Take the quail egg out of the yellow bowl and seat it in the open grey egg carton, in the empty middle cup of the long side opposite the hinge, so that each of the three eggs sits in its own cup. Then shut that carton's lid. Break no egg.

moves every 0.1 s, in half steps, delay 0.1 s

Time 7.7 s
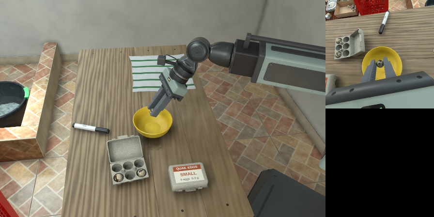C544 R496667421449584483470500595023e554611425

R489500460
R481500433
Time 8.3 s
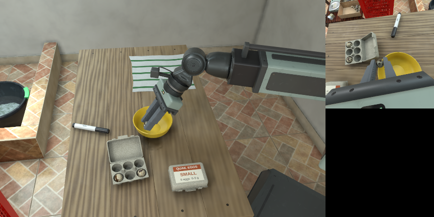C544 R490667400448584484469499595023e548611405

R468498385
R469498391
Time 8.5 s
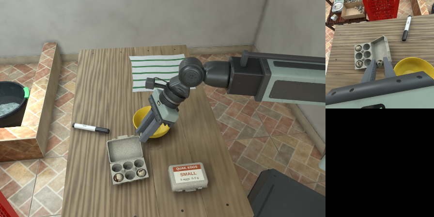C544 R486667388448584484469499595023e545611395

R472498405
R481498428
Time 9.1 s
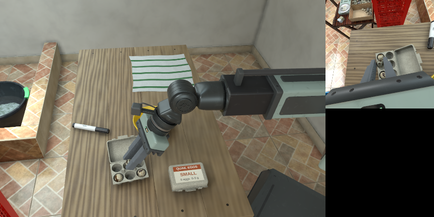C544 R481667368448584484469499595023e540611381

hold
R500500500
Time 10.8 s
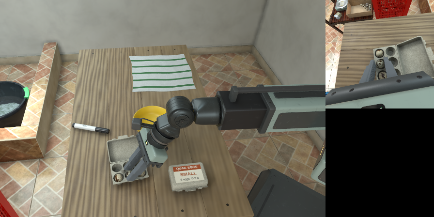C544 R481681368449584484469500595027e540624381

R500498500
R500492500497500506500
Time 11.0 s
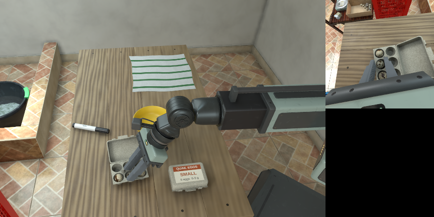C544 R481681368449584484469500595027e540624381

R500482500496500514500
R501470502494500522500
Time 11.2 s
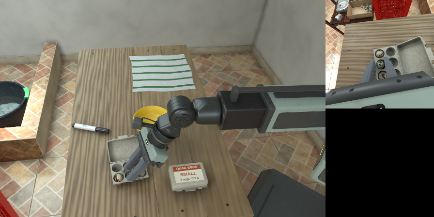C544 R481679368445582482469500595027e542624382

R500462500491500525500
R502462499490500524500
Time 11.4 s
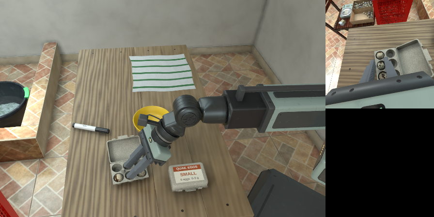C544 R481674368437575480469500595027e547624383

R502468499493500520500
R500480500
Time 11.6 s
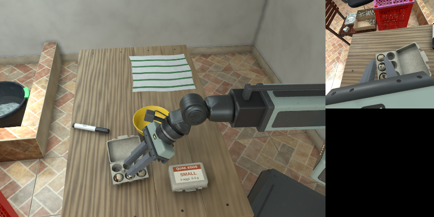C544 R481672368433571478469500595027e551624384

R498492501498500505500
R498498501
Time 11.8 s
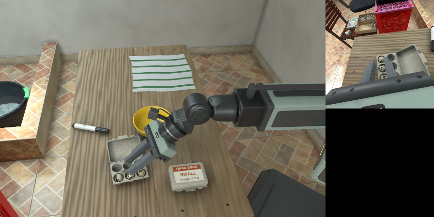C544 R481671368432570478469500595027e552624384

hold
R499498503498500501473
R496494518494500501500
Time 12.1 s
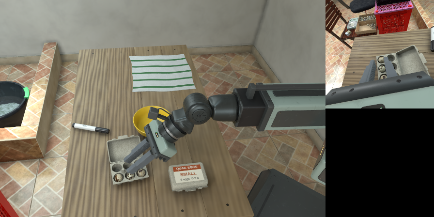C544 R481671368431569478469500595027e552624385

R491488537488498502500
R481482561477496504500
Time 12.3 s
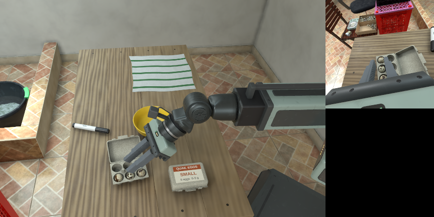C544 R480670371431568476469502595010e551624389

R474478581469496501500
R470484594466494492500
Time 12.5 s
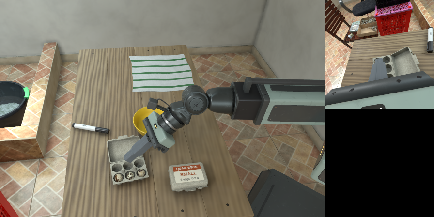C544 R477668380431564466467514593000e549625401

R470492599465492483500
R468504598472494474500
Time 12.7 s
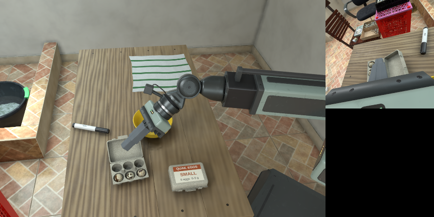C544 R475667388434563459466524591000e542625415

R470516594482496471500
R476534573497498470500
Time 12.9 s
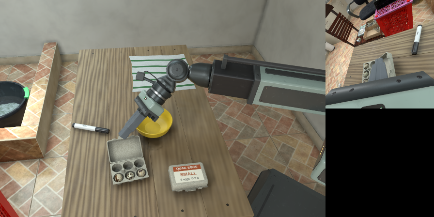C544 R472667398441564451467536587000e534624427

R485550547510498469500
R493554520519500473500
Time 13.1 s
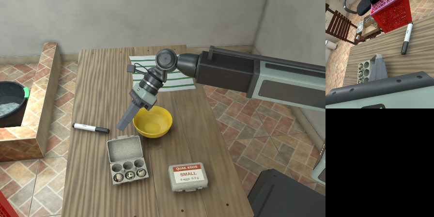C544 R470671405449570451470539587000e526624431

R497548504521500477500
R503536489518500483500
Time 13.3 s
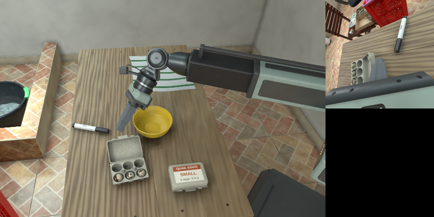C544 R469676407456578456473536589000e522624429

R505526484516500487500
R507516480511500491500
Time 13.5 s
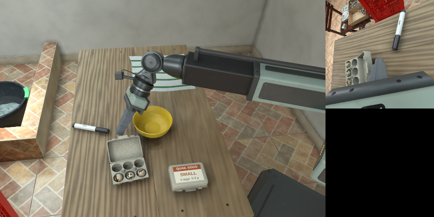C544 R469680405460583460475532591000e520624425

R506508478
R506494485497500502500
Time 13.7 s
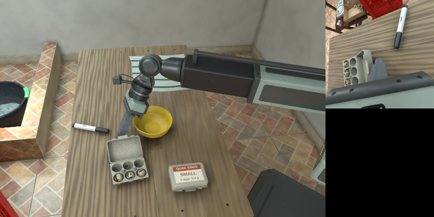C544 R470681403463585463476530592000e520624422

R503482489489500509500
R502474492486500512500
